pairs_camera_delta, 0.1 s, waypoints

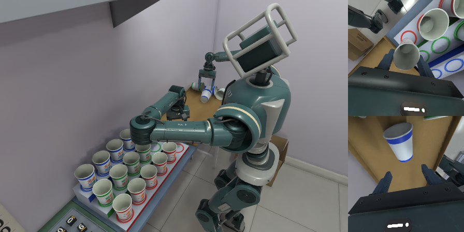R 219 -197 1474, -10 94 33, 93 21 -30, 80. L 22 59 1078, 4 79 62, -99 10 -6, 60. Base. Camera 1703, -1 -80 -60

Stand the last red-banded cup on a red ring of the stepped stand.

R: position x=+6 y=-4 z=+16 rotation rx=+1.2 ry=-0.3 rz=-0.5 | L: position x=-2 y=+25 z=+6 rotation rx=-0.8 ry=+4.2 rz=+6.1 grip=-2
